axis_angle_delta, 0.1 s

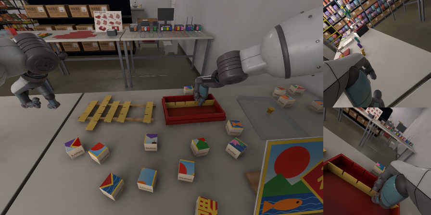R 706 -377 38, 4 -2 -100, 98 -21 5, 2, tips 22 47 153, 31 69 154, 7 69 154. L 814 277 83, 0 0 -100, -37 -93 0, 20, tips 24 -30 133, 25 -86 135, 9 -55 93. Base. Camera 268 -28 428, 73 -25 -63, -33 -94 0

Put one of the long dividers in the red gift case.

right position: 0.0 0.0 0.5; gripper: 1.6; thumb: 0.0 -0.9 0.0; index: -0.1 0.9 0.0; middle: -0.1 0.9 0.0
left gripper: 2.0; thumb: 0.0 0.0 0.0; index: 0.0 0.0 0.0; middle: 0.0 0.0 0.0
base: 0.0 0.0 0.0
